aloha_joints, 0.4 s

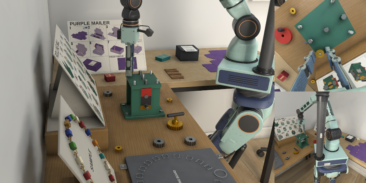R joints -15 33 31 97 -21 55 -142, 431 314 176, 1 -1 -100, -28 96 -1, 35. Torso joints 389. Base. Camera -116 1446 633, 37 -83 -41, -91 -42 3
[-0.269, 0.579, 0.540, 1.697, -0.362, 0.965, -2.482, 0.25, 0.389, 0.000, 0.000, 0.000]

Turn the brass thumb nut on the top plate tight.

[-0.270, 0.580, 0.539, 1.695, -0.362, 0.965, -2.480, 0.13, 0.389, 0.000, 0.000, 0.000]
